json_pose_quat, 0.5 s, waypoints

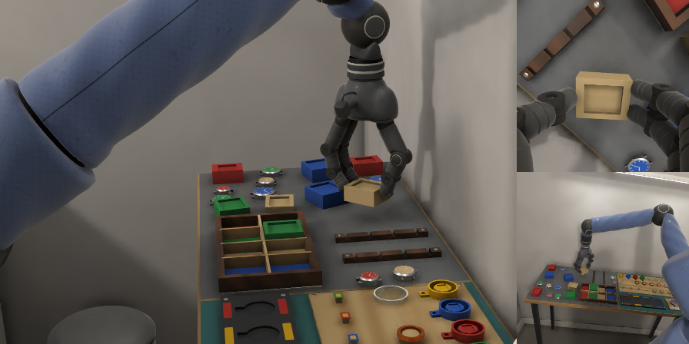R 824 -107 71, 0 0 -100, -19 98 0, 55, tips 0 -39 176, 15 38 178, -15 38 178. Base. Camera -156 -1076 550, 58 75 -32, 78 -62 -5
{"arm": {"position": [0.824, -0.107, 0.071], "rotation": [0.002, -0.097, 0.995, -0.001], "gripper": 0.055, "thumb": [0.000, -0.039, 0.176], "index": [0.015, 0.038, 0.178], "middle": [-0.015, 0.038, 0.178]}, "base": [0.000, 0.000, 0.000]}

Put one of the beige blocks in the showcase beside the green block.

{"arm": {"position": [0.703, -0.126, 0.093], "rotation": [-0.003, -0.315, 0.949, -0.018], "gripper": 0.040, "thumb": [0.000, -0.027, 0.174], "index": [0.015, 0.029, 0.176], "middle": [-0.015, 0.029, 0.176]}, "base": [0.000, 0.000, 0.001]}
